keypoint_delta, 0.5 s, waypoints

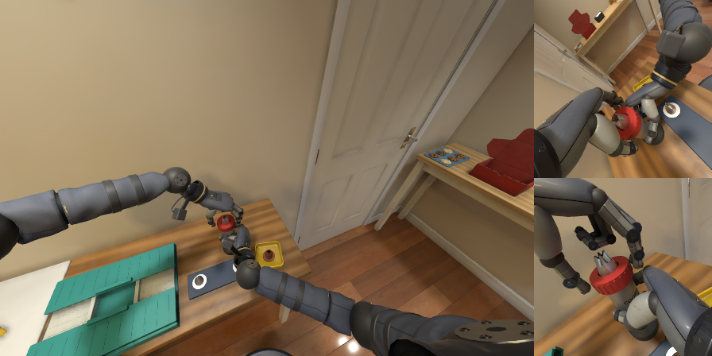R -156 594 375, -77 49 42, 46 -4 89, 25, tips 15 26 123, 23 63 124, 7 68 125, -10 44 56, -22 41 51. L -143 517 368, -1 100 0, -99 -1 -17, 67, tips 15 -6 124, 24 -87 125, 7 -88 126, -10 -40 65, -21 -39 59. Base. Camera 1565, 0 65 76, 100 0 0

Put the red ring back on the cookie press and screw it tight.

R500499499508501514495502488t498526492i499493498m499486494r500499500l500500500 L501500500527499457475499541t500500500i500500500m500500500r500500500l500500501 B500500500
